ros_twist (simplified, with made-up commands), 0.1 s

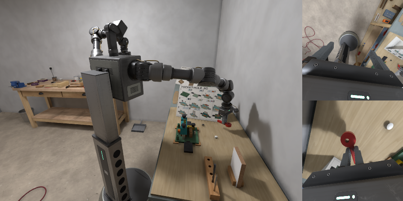R 523 -630 85, 0 -1 -100, -96 28 0, 13. L 360 260 488, 0 0 -100, 57 -82 0, 110. Base. Camera -574 -878 691, 69 62 -37, 65 -76 -5

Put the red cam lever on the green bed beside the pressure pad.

right_twist: {linear: {x: -0.129, y: 0.064, z: 0.112}, angular: {x: -0.01, y: -0.03, z: 1.29}}
right_gripper: {position: 0.000}
left_twist: {linear: {x: 0.000, y: 0.000, z: 0.000}, angular: {x: 0.00, y: 0.00, z: 0.00}}
left_gripper: {position: 0.110}
cmd_vel: {linear: {x: 0.000, y: 0.000}, angular: {z: 0.00}}
